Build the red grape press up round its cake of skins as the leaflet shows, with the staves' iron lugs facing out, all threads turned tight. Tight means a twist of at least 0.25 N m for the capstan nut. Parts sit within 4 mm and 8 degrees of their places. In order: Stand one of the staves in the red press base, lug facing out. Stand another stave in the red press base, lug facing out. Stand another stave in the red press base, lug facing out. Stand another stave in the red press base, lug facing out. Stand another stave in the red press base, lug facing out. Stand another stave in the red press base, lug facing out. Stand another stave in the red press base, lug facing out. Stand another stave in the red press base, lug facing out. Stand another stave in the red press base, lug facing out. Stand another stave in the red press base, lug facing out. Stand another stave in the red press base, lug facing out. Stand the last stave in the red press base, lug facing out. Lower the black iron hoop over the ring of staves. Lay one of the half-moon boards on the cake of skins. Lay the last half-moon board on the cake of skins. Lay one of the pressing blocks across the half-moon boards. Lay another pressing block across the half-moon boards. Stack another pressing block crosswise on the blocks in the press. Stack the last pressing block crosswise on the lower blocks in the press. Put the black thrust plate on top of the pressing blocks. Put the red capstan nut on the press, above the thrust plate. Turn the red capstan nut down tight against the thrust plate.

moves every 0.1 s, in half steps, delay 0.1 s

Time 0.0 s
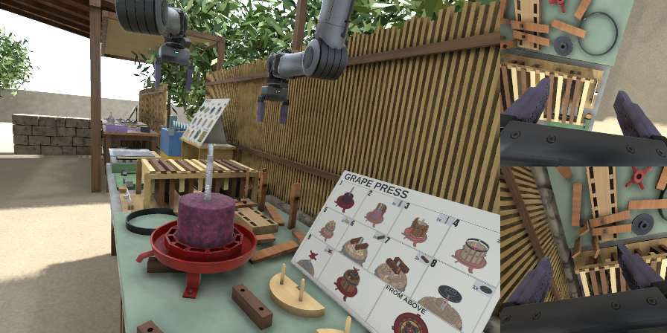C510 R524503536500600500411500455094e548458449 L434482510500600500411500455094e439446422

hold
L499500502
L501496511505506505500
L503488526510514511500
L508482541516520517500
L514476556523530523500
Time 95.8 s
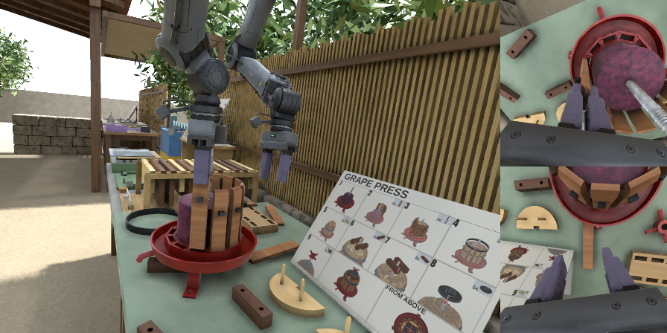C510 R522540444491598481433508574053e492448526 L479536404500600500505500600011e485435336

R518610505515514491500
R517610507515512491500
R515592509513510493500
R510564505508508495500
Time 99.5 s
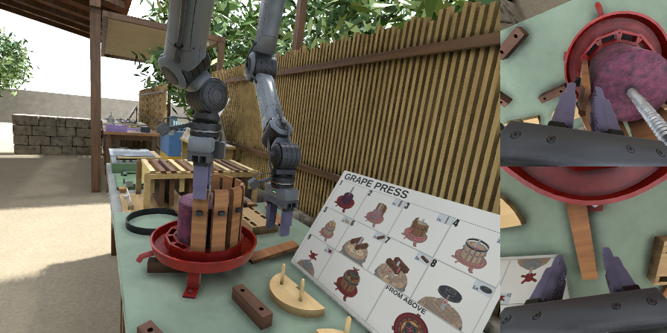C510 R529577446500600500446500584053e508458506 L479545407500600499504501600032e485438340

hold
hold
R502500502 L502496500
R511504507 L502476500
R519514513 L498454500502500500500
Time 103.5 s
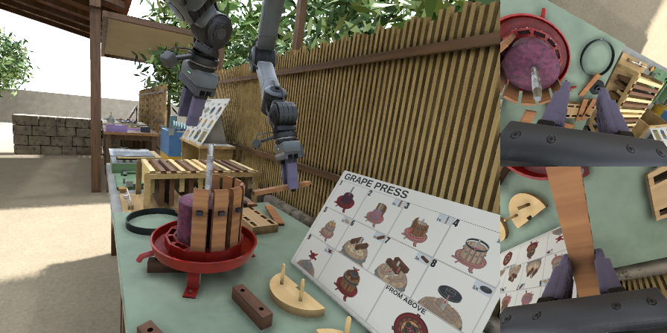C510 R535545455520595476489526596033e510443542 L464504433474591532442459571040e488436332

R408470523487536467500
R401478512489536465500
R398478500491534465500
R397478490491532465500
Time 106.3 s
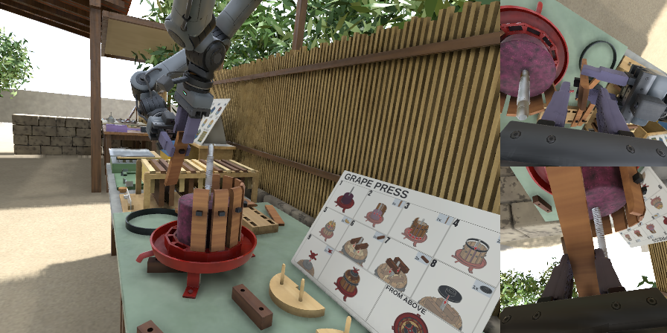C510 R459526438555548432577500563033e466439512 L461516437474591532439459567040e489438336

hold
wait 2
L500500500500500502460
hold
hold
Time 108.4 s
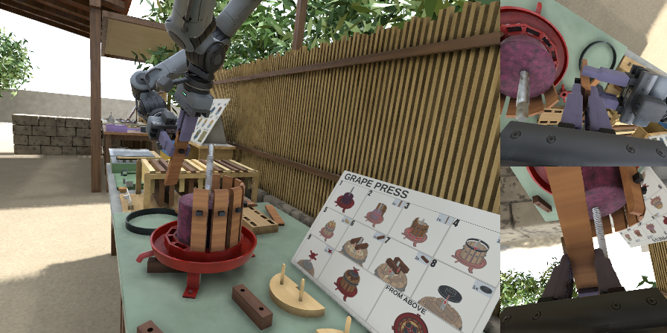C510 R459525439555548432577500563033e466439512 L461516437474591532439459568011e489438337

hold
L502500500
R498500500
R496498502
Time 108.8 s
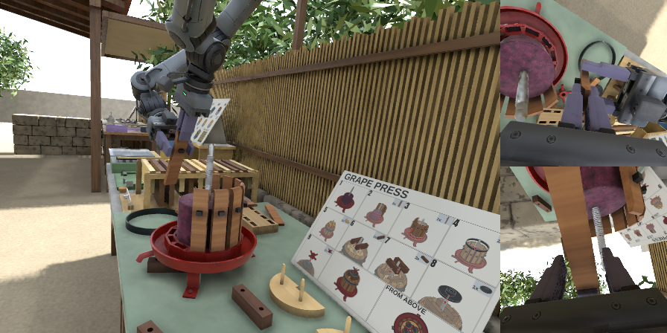C510 R459525438555548432577500563053e466439512 L460516437473591532439458567011e489438336

R487488515
R477480534e484480529 L502496500
R484484557508502503500e497478558 L506480494498502500500
R504498572516504505500 L509466481494508500500
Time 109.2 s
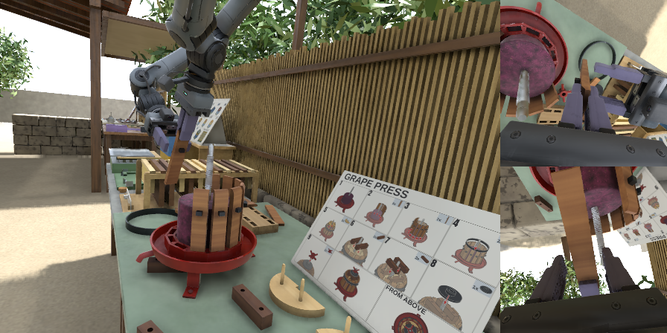C510 R456523444555549433578500563053e464437515 L461515436473591532439458568011e489439336

R538524571521504506500 L510474451484530501500
R565544563523506508500 L504490419474552504500
R577552558525508508500 L500500402470562502500
R579554560527508510500 L499508404468566500500
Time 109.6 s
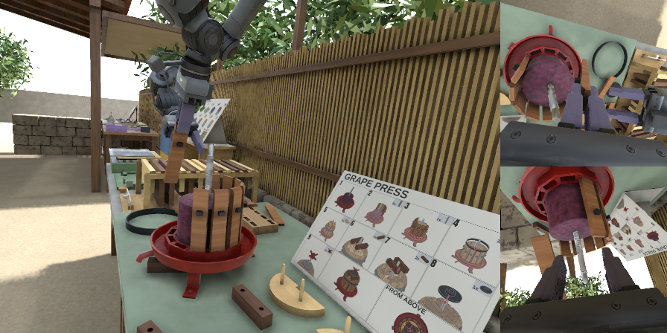C510 R466529459549563440580494559053e473435532 L462510423479594526462468587011e486433331

R575554558527508512500 L497522410470570498500
R577552558529510512500 L500540418472572496500
R579554556529512512500 L503566440473572494500
R579554558529512512500 L506584469477570492500
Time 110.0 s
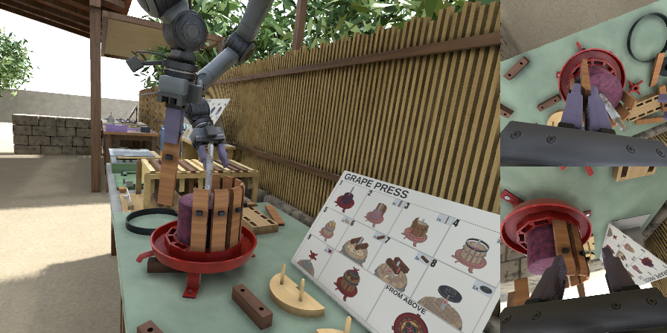C510 R483541472539578452585489551053e487434545 L462517404491599512513490599011e481425325

R579554560527510514500 L517584507481562491500e467518569
R577554558527512516500 L526572530485550493500e472524580
R579554558527512514500 L529550538492530497500
R579552556527512514500 L522526530
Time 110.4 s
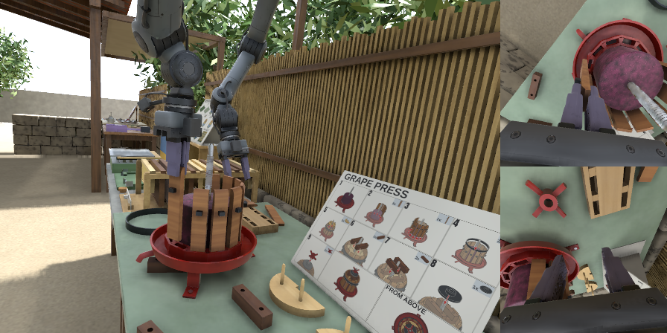C510 R501553485527591467590488541053e500433552 L466535407500600501553500585011e475428339

R577552556525512516500 L511510515
R577552558523512516500
R577552556523512516500
R577550556523512516500
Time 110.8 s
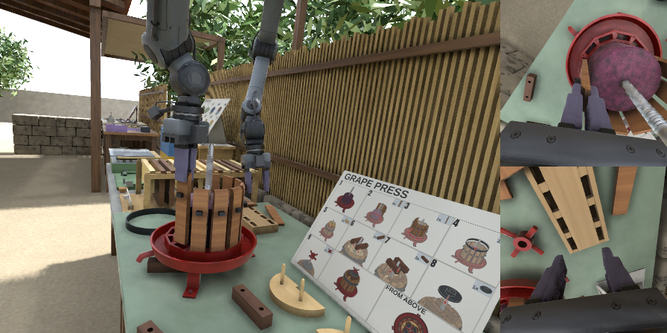C510 R518565498514598483595491530053e512434553 L469537410500600500554500584011e475431344

R579550556519512515500
R574548554517510515500
R555536540513506511500
R536522525509504507500
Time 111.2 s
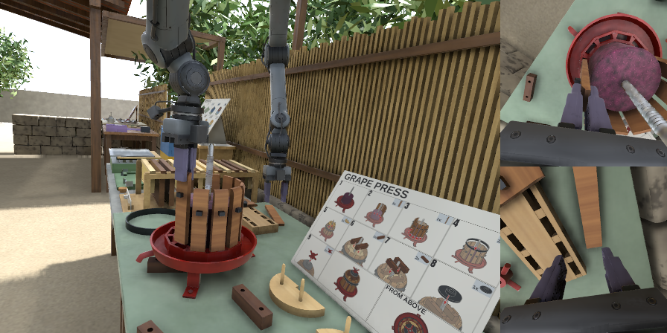C510 R535576510503600497598498522053e524438549 L469537410500600500554500584011e475431344

R515510513
R506504504
hold
hold
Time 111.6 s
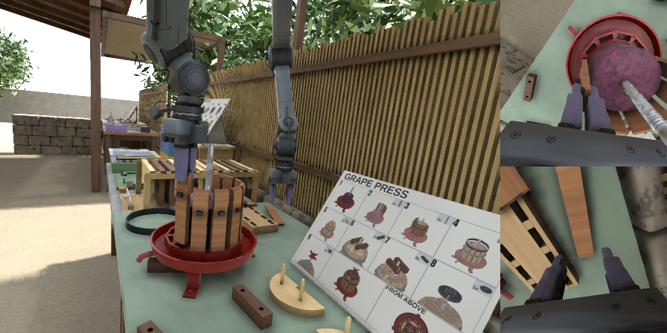C510 R538578512500600500598500521053e528439546 L468537410500600500554500584011e475431344

hold
L500504500
L500508502500498500500
L500510502
L500510500
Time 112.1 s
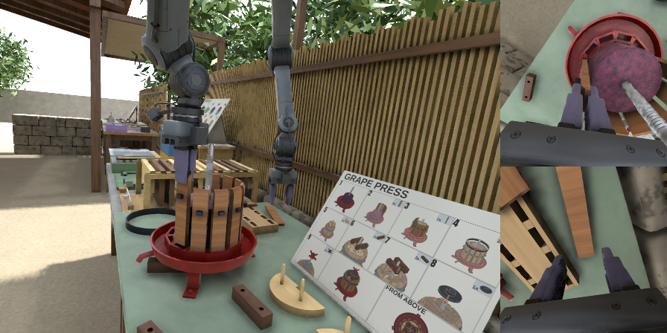C510 R538578512501600500598500521053e528440546 L469538410500600500553500584011e475431344

L500510500
L500512500
L500512500
L500510500
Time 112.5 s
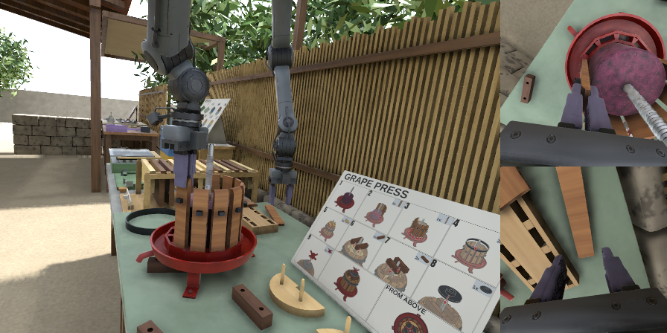C510 R538578512501600500598500521053e528439546 L468541410500600500553500585011e476432345

L500510500
L500512500
L500512500
L500510500
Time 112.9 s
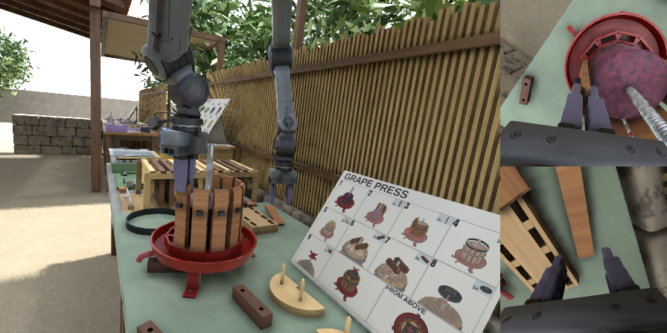C510 R538578512501600500598500521053e528439546 L468543410500600500554500584011e476433346

L500510500
L500510500
L500508500
L500504500
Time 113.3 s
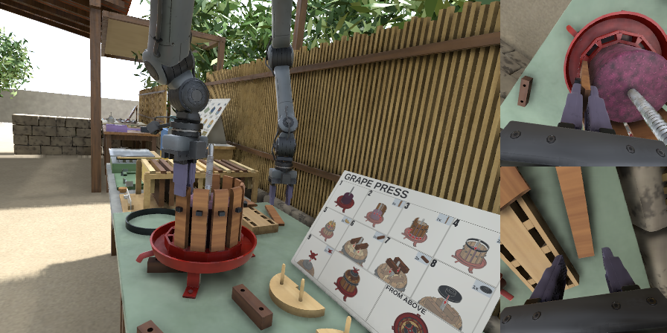C510 R538578512501600500598500521053e528440546 L469545410500600500553500584011e477434347

hold
L500504500
hold
R500498500 L500500500
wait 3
L500500500500500500529
hold
hold
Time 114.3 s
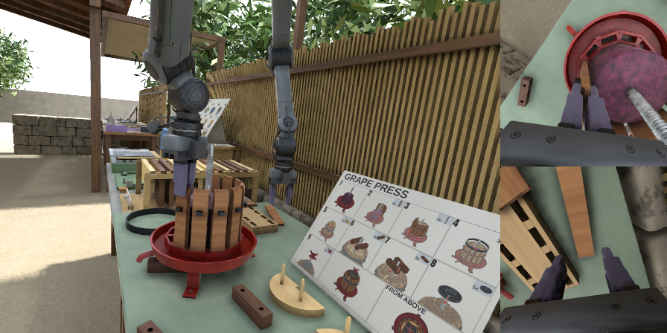C510 R538578512501600500598500521053e527439546 L469545410500600500554500584011e477434347

hold
hold
hold
R500500498 L500496500
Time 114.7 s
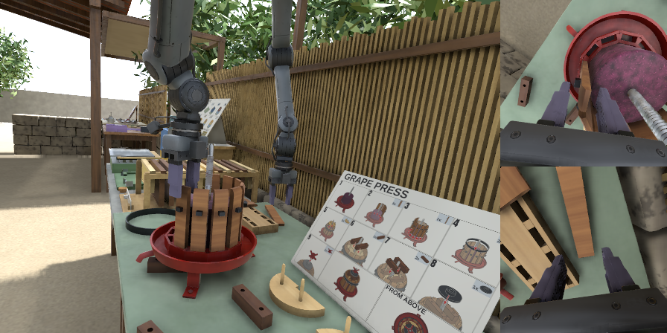C510 R538578512501600500598500521053e527439546 L469545410500600500554500584040e477434347

R501508492 L500476500
R505522484 L498454502504500498500
R505538482500502502500 L492434507523496488500
R505550484 L487422515542492479500
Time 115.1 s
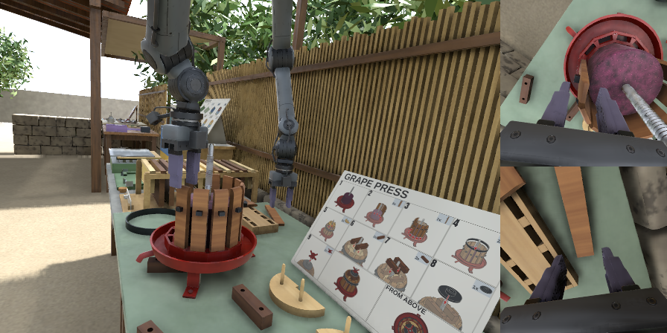C510 R539581510500600500598500520053e528441544 L468538411502600504553496585040e476432345

R501556488 L477420518550492476500
R500556498502500500500 L474424522552492474500
R500544502 L472426524552492474500
R500528500 L469428520552492474500
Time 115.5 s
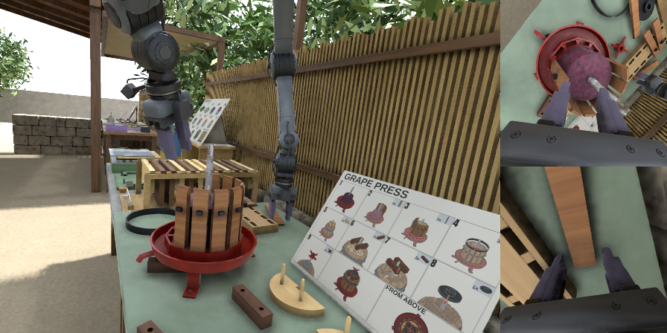C510 R539593508500600500598500520053e530450530 L463521415518590540543456579040e479424329

R500512502 L467424521552494472500
R498504502 L467422521550494472500
L473436516538496479500
L483456509525498486500
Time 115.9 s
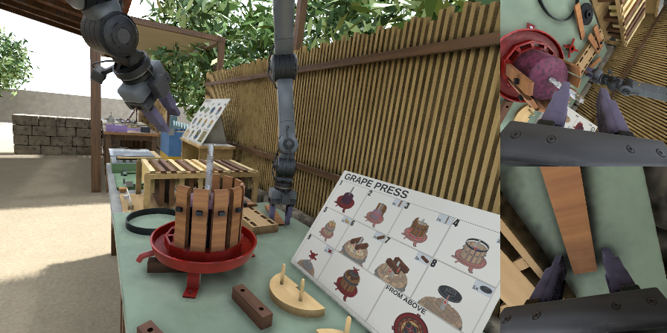C510 R539596509500600500598500520053e530452524 L456504419531564571528423558040e481422323

L490476507511498491500
hold
hold
hold
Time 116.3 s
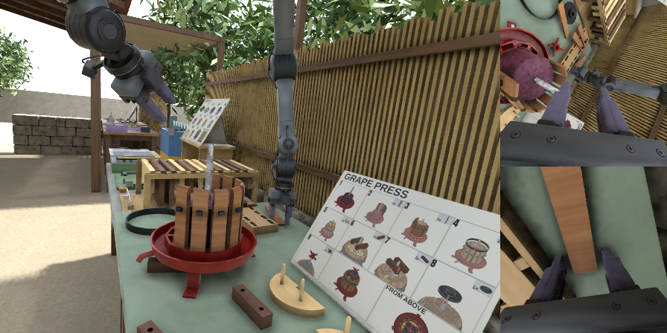C510 R539596508500600500598500520053e530452524 L455500420533556576523417552040e480422324

L500500500
hold
L500502500
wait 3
R500500500500500500460
R500500500500500500460
R500500500500500500460
hold
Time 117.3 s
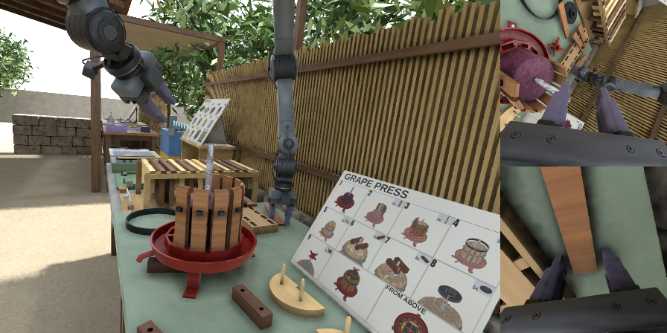C510 R539596508500600500598500520053e530452524 L455500420533557576523418552040e480422324

hold
R500500500500500500461
hold
hold
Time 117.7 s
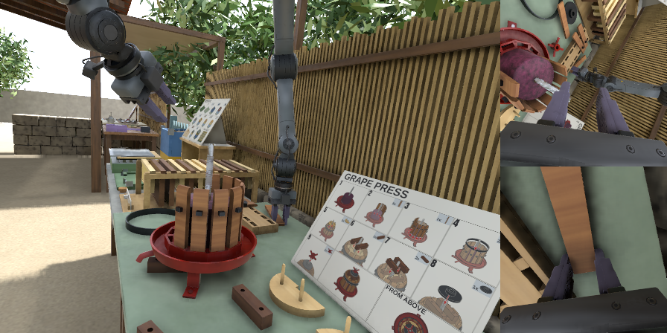C510 R539596508500600500598500520033e530452524 L455500420533557575523418552040e480422324

R500488500 L505508510
R500464500 L512522527
R490440499498486502500 L519530543
R475420488492460505500 L520530545
